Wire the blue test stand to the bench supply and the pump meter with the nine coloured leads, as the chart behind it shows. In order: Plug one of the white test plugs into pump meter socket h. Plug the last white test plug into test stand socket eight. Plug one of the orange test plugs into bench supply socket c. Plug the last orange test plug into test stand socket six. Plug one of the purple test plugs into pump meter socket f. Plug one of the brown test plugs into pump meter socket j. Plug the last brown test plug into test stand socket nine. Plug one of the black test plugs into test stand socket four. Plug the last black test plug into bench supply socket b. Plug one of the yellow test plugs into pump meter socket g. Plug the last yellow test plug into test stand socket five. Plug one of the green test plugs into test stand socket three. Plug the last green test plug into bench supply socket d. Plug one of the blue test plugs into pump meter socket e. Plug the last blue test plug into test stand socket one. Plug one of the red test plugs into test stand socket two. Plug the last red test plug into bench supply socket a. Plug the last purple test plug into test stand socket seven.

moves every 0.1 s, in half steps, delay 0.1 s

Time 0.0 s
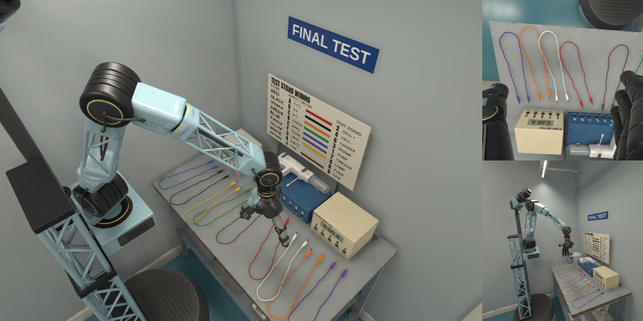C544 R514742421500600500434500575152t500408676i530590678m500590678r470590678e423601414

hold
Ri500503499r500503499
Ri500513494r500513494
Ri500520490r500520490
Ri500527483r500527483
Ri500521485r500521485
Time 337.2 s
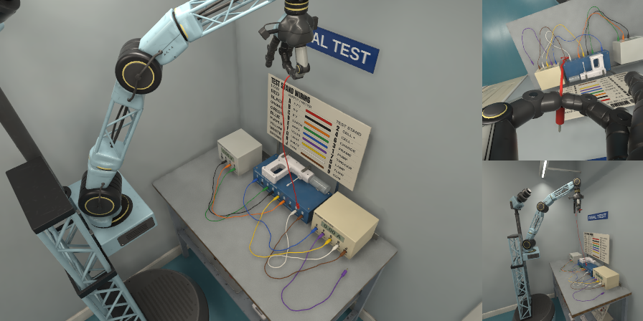C544 R533621468500600500465500594000t500487658i530595676m500507660r470596676e431603451

hold
hold
hold
hold
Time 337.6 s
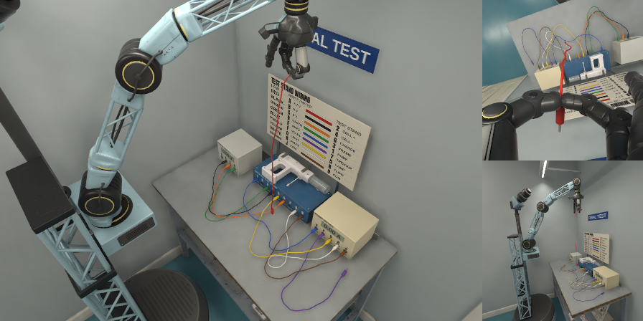C544 R533621468500600500465500594000t500487658i530595676m500507660r470596676e431603451

hold
hold
hold
hold
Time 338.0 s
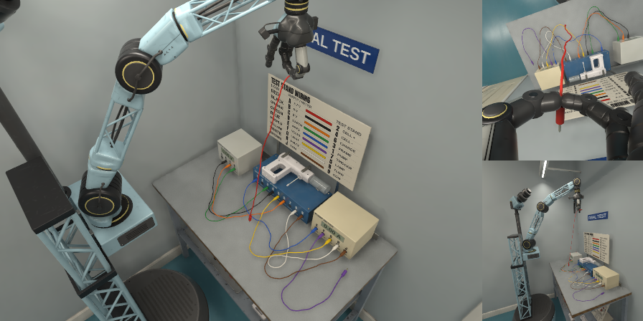C544 R533621468500600500465500594000t500487658i530595676m500507660r470596676e431603451

hold
hold
hold
hold
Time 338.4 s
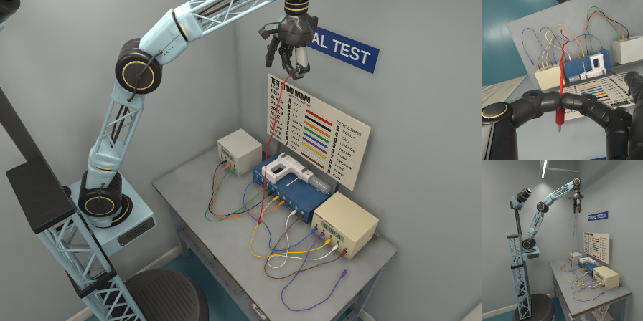C544 R533621468500600500465500594000t500487658i530595676m500507660r470596676e431603451

hold
hold
hold
hold
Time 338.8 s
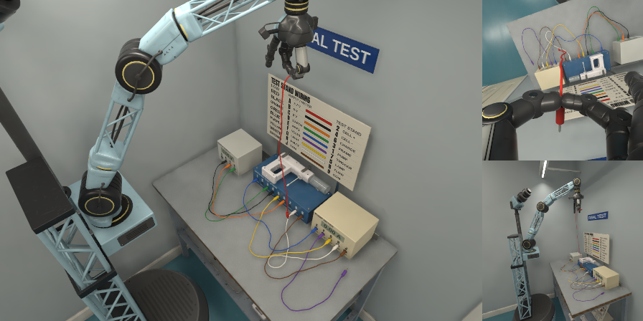C544 R533621468500600500465500594000t500487658i530595676m500507660r470596676e431603451

hold
hold
hold
hold
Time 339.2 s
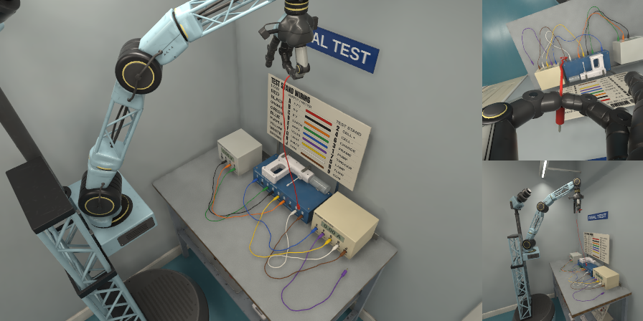C544 R533621468500600500465500594000t500487658i530595676m500507660r470596676e431603451

hold
hold
hold
hold
